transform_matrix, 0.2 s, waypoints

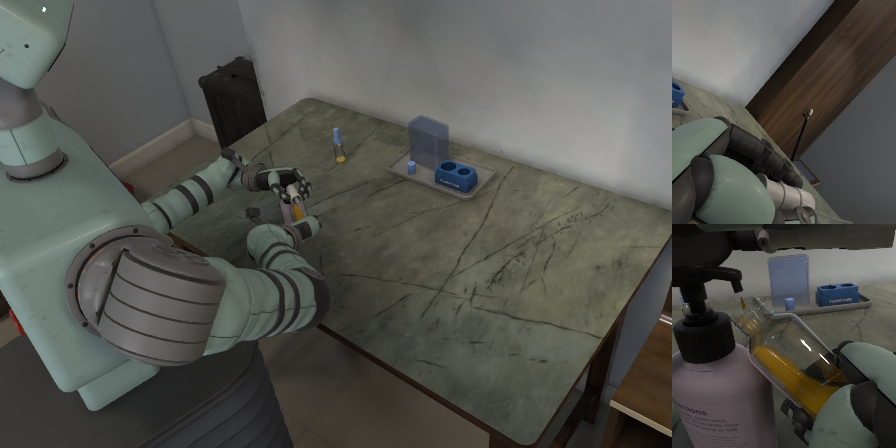R 440 229 46, 22 73 -64, 96 -26 3, 0, tips -6 14 97, 17 29 65, 5 24 60. L 423 191 169, -28 -96 -2, -96 28 0, 14, tips 14 -25 104, 18 -51 105, 3 -53 105. Base. Camera -11 -693 887, 39 66 -64, 79 -60 -14
right matrix: 0.147 0.965 0.219 0.440 0.626 -0.262 0.734 0.229 0.766 0.029 -0.642 0.046; gripper: 0.000; thumb: -0.006 0.014 0.097; index: 0.017 0.029 0.065; middle: 0.005 0.024 0.060
left matrix: -0.010 -0.959 -0.283 0.423 -0.018 0.284 -0.959 0.191 1.000 -0.004 -0.020 0.169; gripper: 0.014; thumb: 0.014 -0.025 0.104; index: 0.018 -0.051 0.105; middle: 0.003 -0.053 0.105
base: 0.000 0.000 0.000

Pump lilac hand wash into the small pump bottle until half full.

right matrix: 0.148 0.965 0.218 0.441 0.626 -0.262 0.734 0.230 0.765 0.028 -0.643 0.046; gripper: 0.002; thumb: -0.006 0.014 0.098; index: 0.017 0.031 0.059; middle: 0.005 0.027 0.054
left matrix: 0.001 -0.959 -0.282 0.423 0.000 0.282 -0.959 0.191 1.000 0.001 0.000 0.162; gripper: 0.000; thumb: 0.015 -0.041 0.099; index: 0.017 -0.043 0.102; middle: 0.004 -0.046 0.103
